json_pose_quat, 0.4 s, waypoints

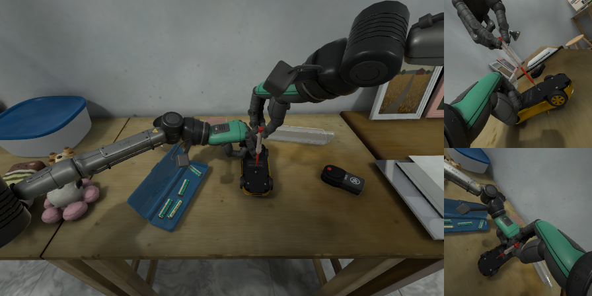R 549 -45 177, 9 8 -99, 84 53 12, 1, tips 15 39 124, 24 57 126, 6 54 125, -10 43 56, -22 41 51. L 607 -37 50, 11 -59 -80, -11 80 -60, 0, tips 21 -44 80, 17 -50 125, 6 -44 74, -10 -40 66, -22 -39 60. Base. Head 5 25. Camera 222 7 418, 74 7 -67, 8 -100 -2
{"right": {"position": [0.549, -0.045, 0.177], "rotation": [0.017, 0.480, 0.875, 0.057], "gripper": 0.001, "thumb": [0.015, 0.039, 0.124], "index": [0.024, 0.057, 0.126], "middle": [0.006, 0.054, 0.125], "ring": [-0.010, 0.043, 0.056], "little": [-0.022, 0.041, 0.051]}, "left": {"position": [0.607, -0.037, 0.050], "rotation": [0.033, -0.070, 0.947, -0.312], "gripper": 0.000, "thumb": [0.021, -0.044, 0.080], "index": [0.017, -0.050, 0.125], "middle": [0.006, -0.044, 0.074], "ring": [-0.010, -0.040, 0.066], "little": [-0.022, -0.039, 0.060]}, "base": [0.000, 0.000, 0.000], "head": [0.081, 0.429]}

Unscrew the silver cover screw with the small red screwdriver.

{"right": {"position": [0.546, -0.035, 0.175], "rotation": [0.046, 0.482, 0.874, 0.030], "gripper": 0.000, "thumb": [0.017, 0.048, 0.121], "index": [0.022, 0.048, 0.122], "middle": [0.006, 0.052, 0.124], "ring": [-0.011, 0.043, 0.056]}, "left": {"position": [0.607, -0.037, 0.048], "rotation": [0.033, -0.069, 0.947, -0.311], "thumb": [0.021, -0.044, 0.081], "index": [0.016, -0.053, 0.125]}, "head": [0.078, 0.429]}
